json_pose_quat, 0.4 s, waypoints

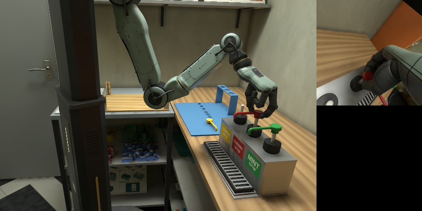R 400 -403 232, 2 -4 -100, 11 -99 5, 24, tips 20 34 148, 31 77 150, 7 78 149, -14 51 67. Base. Camera -309 -800 533, 53 77 -37, 83 -56 3
{"arm": {"position": [0.400, -0.403, 0.232], "rotation": [0.023, 0.998, 0.056, 0.007], "gripper": 0.024, "thumb": [0.020, 0.034, 0.148], "index": [0.031, 0.077, 0.150], "middle": [0.007, 0.078, 0.149], "ring": [-0.014, 0.051, 0.067]}, "base": [0.000, 0.000, 0.000]}

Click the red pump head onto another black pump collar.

{"arm": {"position": [0.401, -0.403, 0.219], "rotation": [0.018, 0.998, 0.056, 0.002], "gripper": 0.009, "thumb": [0.024, 0.067, 0.136], "index": [0.029, 0.060, 0.144], "middle": [0.007, 0.062, 0.143]}}
